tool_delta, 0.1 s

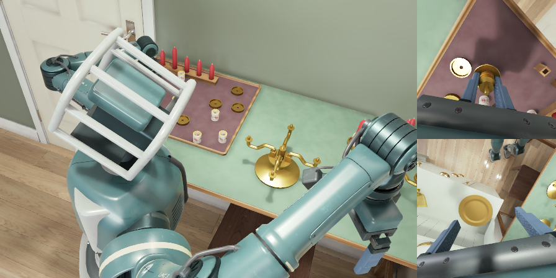R 247 567 356, 0 100 0, -20 0 98, 110. L -171 974 1173, 0 100 0, -6 0 100, 29. Base. Camera 1040, 3 71 70, 100 -4 0

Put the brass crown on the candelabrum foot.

R500500500 L458468483500500481472
